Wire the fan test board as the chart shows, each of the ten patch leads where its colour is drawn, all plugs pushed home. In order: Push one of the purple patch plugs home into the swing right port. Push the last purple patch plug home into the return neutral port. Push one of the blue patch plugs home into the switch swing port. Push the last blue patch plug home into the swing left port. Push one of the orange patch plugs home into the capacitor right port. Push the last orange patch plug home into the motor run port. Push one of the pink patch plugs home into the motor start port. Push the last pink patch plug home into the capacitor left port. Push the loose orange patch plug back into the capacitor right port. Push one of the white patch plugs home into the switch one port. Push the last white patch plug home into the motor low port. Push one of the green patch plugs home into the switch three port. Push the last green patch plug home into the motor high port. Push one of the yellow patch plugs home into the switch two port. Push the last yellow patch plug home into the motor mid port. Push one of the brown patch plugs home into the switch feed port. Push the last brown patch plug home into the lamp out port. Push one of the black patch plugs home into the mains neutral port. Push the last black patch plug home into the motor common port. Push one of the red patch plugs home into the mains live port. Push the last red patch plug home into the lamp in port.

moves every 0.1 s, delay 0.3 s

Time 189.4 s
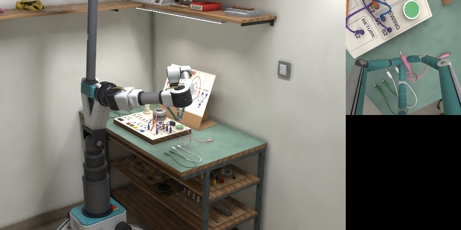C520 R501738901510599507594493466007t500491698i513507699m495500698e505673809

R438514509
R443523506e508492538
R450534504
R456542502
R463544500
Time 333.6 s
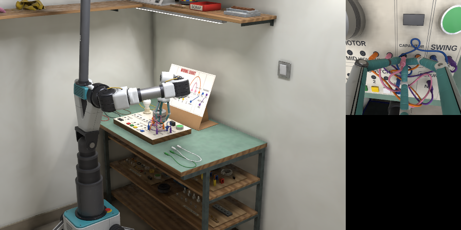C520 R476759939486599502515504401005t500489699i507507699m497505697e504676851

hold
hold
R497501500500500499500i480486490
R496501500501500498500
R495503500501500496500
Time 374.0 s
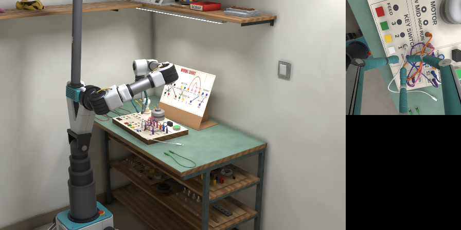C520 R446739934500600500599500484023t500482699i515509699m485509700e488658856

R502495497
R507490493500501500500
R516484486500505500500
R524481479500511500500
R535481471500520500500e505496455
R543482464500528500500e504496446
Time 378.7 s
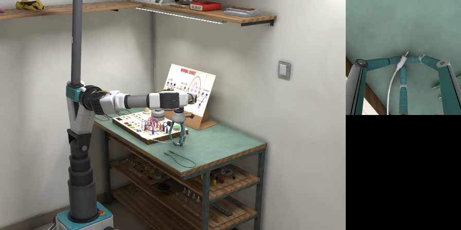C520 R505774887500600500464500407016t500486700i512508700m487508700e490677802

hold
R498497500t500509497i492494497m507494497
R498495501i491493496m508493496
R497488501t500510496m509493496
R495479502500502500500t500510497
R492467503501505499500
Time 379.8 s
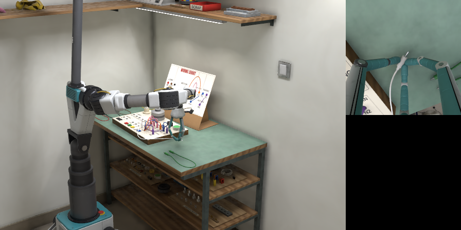C520 R503765888501600501460501408007t500487699i506506697m494506697e489674801

R463455516503517498500
R455467520503517498500e498478512
R445480525503517498500
R439489528503517498500
R436498529503516498500
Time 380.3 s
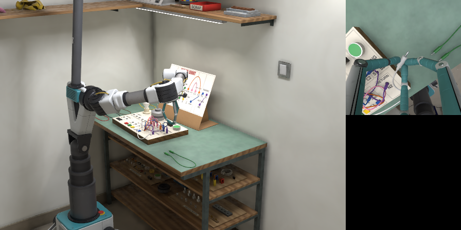C520 R494740892506600504441507420007t500487699i506506697m494506697e487665801

R439505527504514499500e502482535
R445514519503511499500e502486532
R452522509503509500500e502494525
R462534497e504504516
R472542487
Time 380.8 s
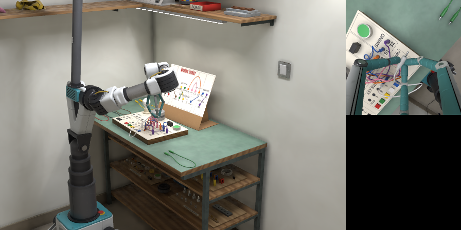C520 R470736904511599507424513437007t500487699i506506697m495506697e487654815

R481544480
R486540479
R490531482
R493522487
R496512493
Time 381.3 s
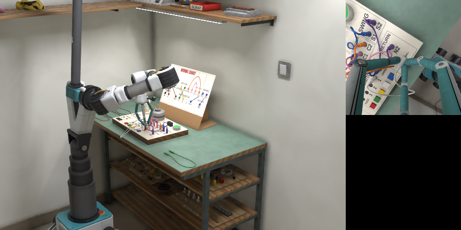C520 R455750903512599508419514443007t500487699i506506697m495506697e489655823

hold
R498500499
hold
hold
R498504501500501500500t500509497i495494498m504494498e499500502
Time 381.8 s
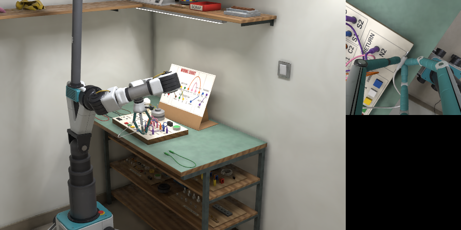C520 R452760897511599508419514443007t500487699i506506697m495506697e491660822

R497510501499502500500t500507498i498496499m502496499
R496515501499502499500t500506499i499496500m501497500
R496515502497502497500t500505499i500497500m500497500
R495511503492503493500t500504499i501497500m499497500
R495506505485504488500i501498500m498498500
R494503508479504484500t500504499
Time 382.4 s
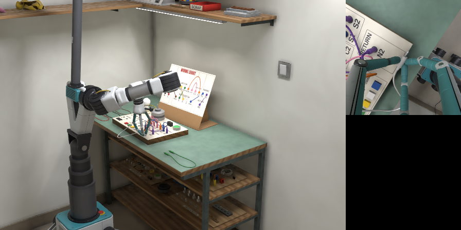C520 R452763897512599507418514444008t500487699i506507698m494507698e491659824

R494503508476505481500t500504499i501498500m497498501
R494504508475505480500t500503499i501498500e468494603
R494504508475506479500
R494505507474506480500i500499500
R495506506474506480500
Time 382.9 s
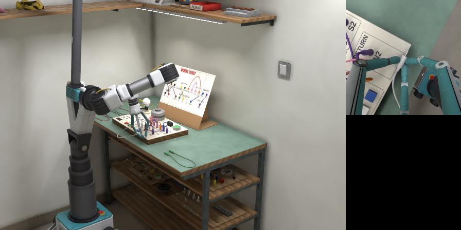C520 R451766897528595485418516445010t500486700i508507699m493507698e487655855

R495506506474506480500m500498499
R496507505475506480500t500502500m501499499
R496506504479505483500i499498499
R497504503484504487500t500503499i500498499m500499500
R498502501491502492500
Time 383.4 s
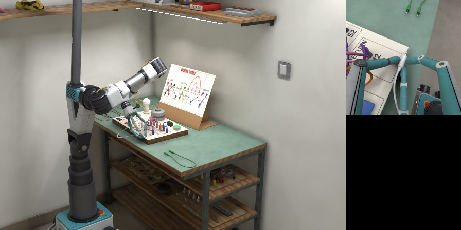C520 R451766898551570450419520446011t500486699i509507699m491506699e470660893

Ri500498500
hold
R499499500
hold
Rt500504499i497497498m502498499
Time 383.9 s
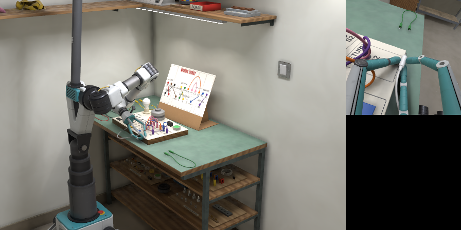C520 R451767898558547434420523445011t500487699i509507699m491506698e459670907

R498497500t500508498i492494497m507495498
R498494500t500510497i489492496m510494496
R497486502502500502500t500511496i488491495m511493495
R496476505505500504500t500512496i487491494m511493495
R495462509510500506500
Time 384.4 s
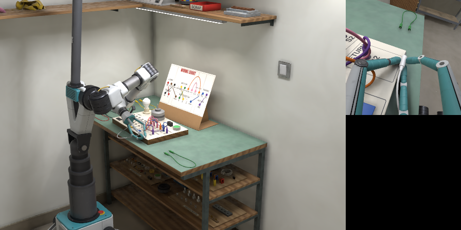C520 R451767898559547434420523445009t500488699i509507699m492505698e459670907

R493450512515500509500
R493438517520501512500t500512496i487490494m512492495
R492429520523501514500e513429436
R493424522525500516500t500514495i485489493m514491494e509431428
R492422522526500516500t500515494i483487492m515490493
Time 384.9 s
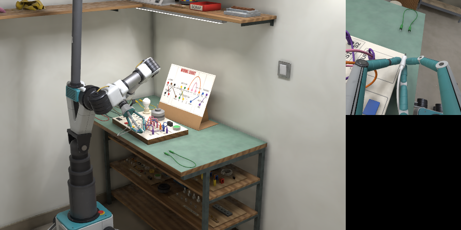C520 R449756901555557439418523447007t500489699i508507698m493505698e462659900

R491423523527500517500t500516494m516490492
R493427523526500517500
R495437527526500517500i482487492
R497451531526500517500t500511497i489490495m510493496
R499473538526501517500
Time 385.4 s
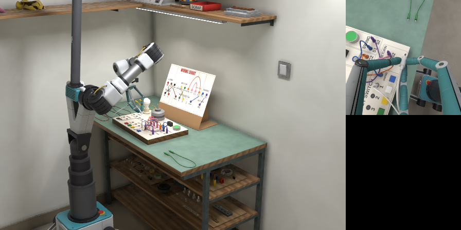C520 R445727912538586466413521456006t500489698i507507698m494505698e468633870

R502494544526501517500
R504516550526501518500i488490495
R506532555527500518500
R507542557526500518500t500512496i487490494m512492495
R507546558525500517500t500514495i485488493m514491494
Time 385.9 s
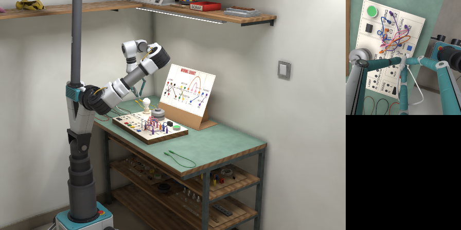C520 R443710928513599503408513463007t500489699i508507699m494505698e477635849

R506548558522500515500t500516494i483487492m516490493
R505550556518501512500i482487491m516489492
R504553549513500508500
R502555542509500505500t500516494
R501553530505500503500
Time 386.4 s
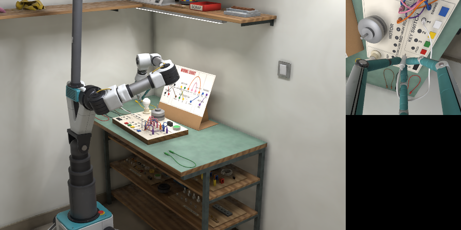C520 R444726955487591538406501467006t500489699i508507699m494505698e490658846

R500547520
R499536510t500514495i485488493m513491494
R499527504t500511497i488490495m510493496
R498515501
R498507500501500499500t500511496
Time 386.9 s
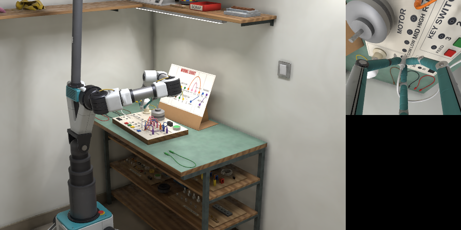C520 R446747973480584549406497467006t500489699i507507699m494505698e493676855

hold
hold
hold
hold
hold
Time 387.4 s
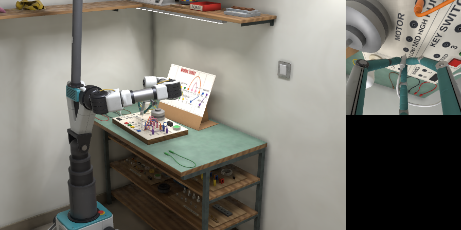C520 R445755974480584550406498467007t500489699i508507699m494505698e493680856

hold
R498501502497500499500
R497503505494500498500
R496507509490500496500
R495509511488500495500
R495510510490500495500
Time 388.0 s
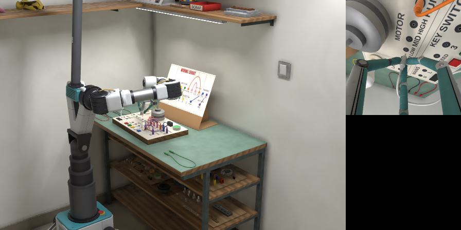C520 R446755974480584550406498467007t500489699i508507699m494505698e493680856

R496508508493500497500
R497507504496501498500
R498506501
R498505500
R498503500
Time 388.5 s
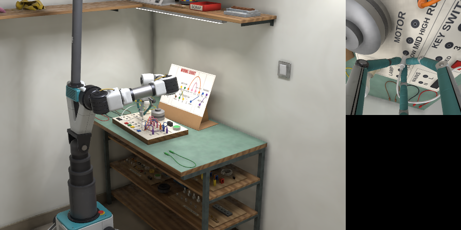C520 R444759977485591538406498467007t500489699i508507699m494505698e489677869

R499502500
R499502500t500513495i485489493m513491494
Rt500515495i483487492m515490493
Rt500517494i482486491m517489492
Ri482486491
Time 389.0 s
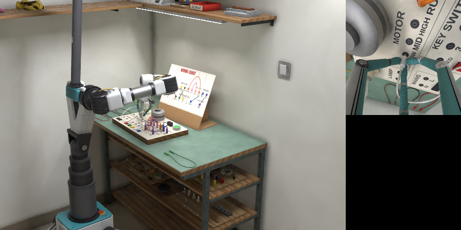C520 R444761977486592536405499468007t500489699i508507699m494505698e488677870

hold
R499502500
R498503501498500499500
R498504502493500497500
R497504503489500496500
R497503504487500495500
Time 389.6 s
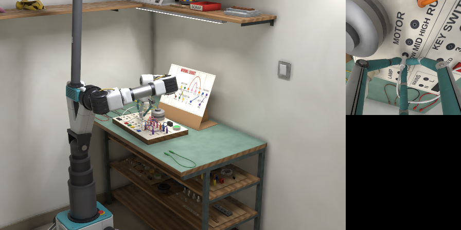C520 R444761977486592536405499468006t500490699i507508699m494505698e488677870

R497503503488500495500
hold
hold
hold
hold
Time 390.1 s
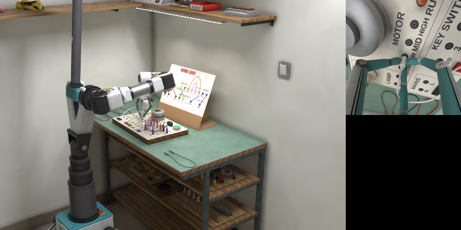C520 R444762977491597524405499468006t500490699i507508698m494505698e484675879

R499501500t500514495i484487493m515490494
R499499500498500500500t500507498i493492497m506495498
R499494501493500498500t500499500i502498500m497501501
R498488502487500495500t500496501i505499501m494503502
R497482503484500493500i506499501m493503502
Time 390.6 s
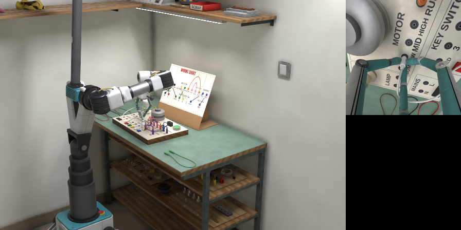C520 R444762977492597521405500468006t500490699i507508699m494505698e482674881

R497480503484500494500t500497501m494502501
R497486502489500496500t500499500i501501500
Rm499500500
Rm501500500
Rt500503500i497498500m503498500
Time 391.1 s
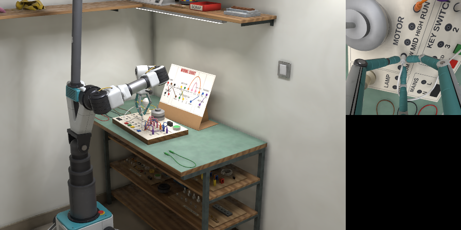C520 R444757977499600503405500468017t500485700i513507700m486508700e475670891

Rt500505500i496497500m505497500
R499499500t500505500i496497500m505497500
Rt500505500i495497500m505497500
Rt500505500i495498500m505497500
Rt500502500i495498500m505497500
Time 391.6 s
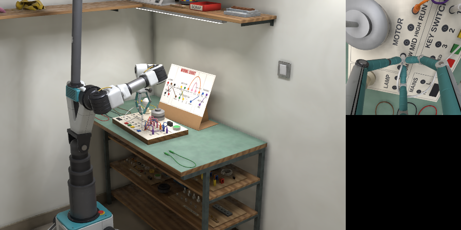C520 R444756977500600500405500468009t500489700i509505700m490506700e473669893

Rt500503498i496498498m504498498
Rt500509497i490494496m510494496
R499500500t500511496i487493494m513493494
R499501500
R499504500
R499507500e499503503
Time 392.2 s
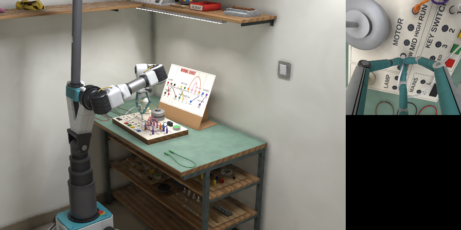C520 R444756977500600500405500468002t500493699i506504700m493504700e473669893

R499511500e500504501
R499514500
R500516499
R500515499
R500515499
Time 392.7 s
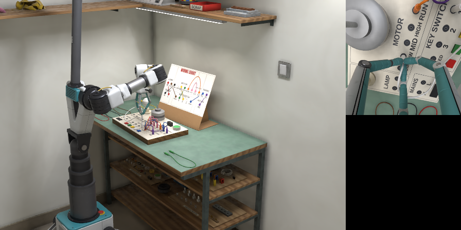C520 R444757977500600501405500468002t500493699i506504699m494504700e473669893

R499515500
hold
R499514500
hold
hold
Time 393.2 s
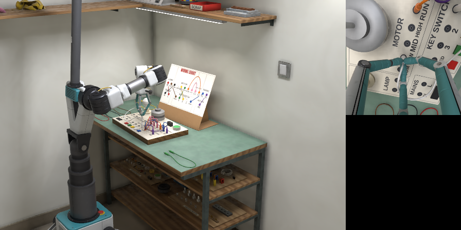C520 R445759977500600501405500468002t500493699i506503698m494503699e473670894

R499511499t500509497i489494497m511494497
R499508499
R499503500t500509498i490495498m510494498
R499498500t500508498m510495497
R499494500t500503499i495498499m504497498
R499489499t500493499i505503499m495503499
R498480499t500487500i511506500m488506500
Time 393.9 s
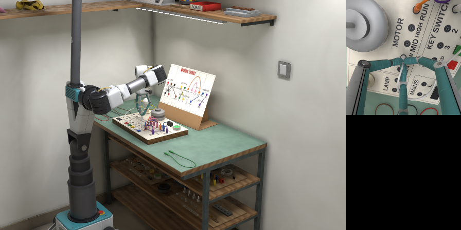C520 R445759977500600501405500468002t500492699i506503699m494504699e473669894

R498470499t500498500i502501500m498501500
R498461499t500498501i503502501m497502501
R499454500t500499500i501501500m499501500
R499447501m497502500
R498445500
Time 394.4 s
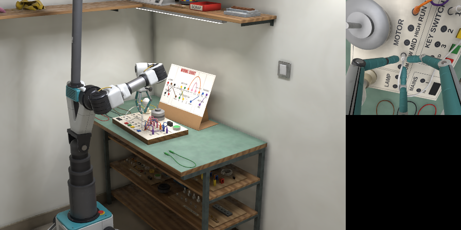C520 R445753977500600500405500468019t500483699i514508699m486508699e472666893

R498452500m499500500
R498465500
R498481500
R498491500
hold
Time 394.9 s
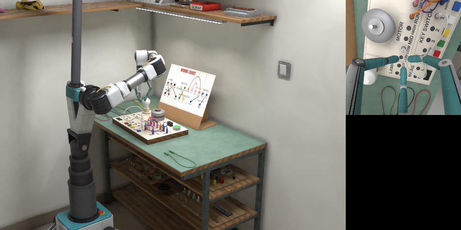C520 R445732977500600500405500468022t500483699i515509699m485509699e470657891

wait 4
R499500500
hold
hold
R501500493
R503500485
R508500471500497500500
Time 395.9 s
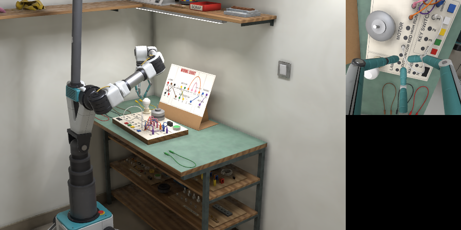C520 R445727977500600500405500468022t500483699i515509699m485509699e469655890

R512500458500494500500
R517500444500487500500e529497449
R521500434500480500500
R523500427500470500500
R524500424499462500500
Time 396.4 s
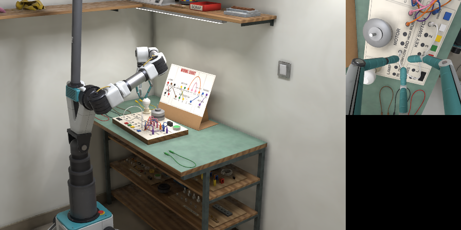C520 R447728969500600500406500465022t500483699i515509699m485509699e474654883

R524500423499456499500
R524501423499453499500e520517425
R523501423499451499500e515519422
R523500424498450500500e509519421
R524500424498450500500
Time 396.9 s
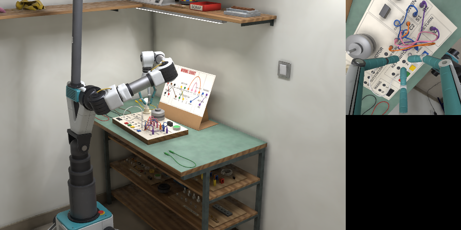C520 R458728938500600501430501428022t500483699i515509699m485509699e488656853

R524500424498451500500
R524500424499451500500
R523501423499451499500
R523502424499450499500e477528420
R523505426499450499500e471528424
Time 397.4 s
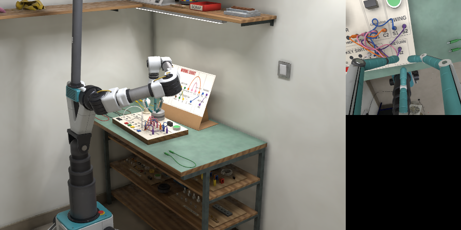C520 R469729905500600501496501400022t500483699i515509699m485509699e492664819

R521513433499451500500e468528432
R518523441499453500500
R515537451499458500500
R512547461499464499500
R508552472499474499500
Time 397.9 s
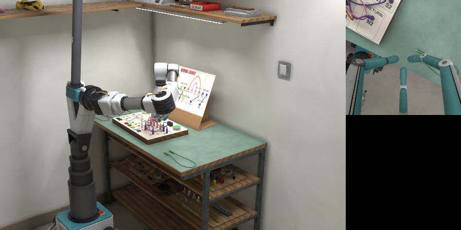C520 R480731873500600501564501423022t500483699i515509699m485509699e482677785

R505550480499482499500
R503540488499490499500
R502529492
R500515496
hold
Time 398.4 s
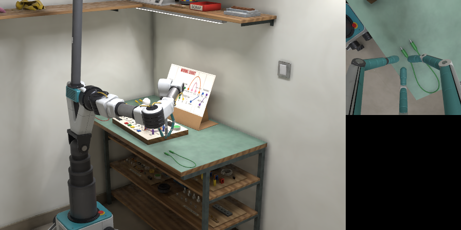C520 R486750856500600500593500462022t500483699i515509699m485509699e471687769

R499500500
hold
hold
hold
hold
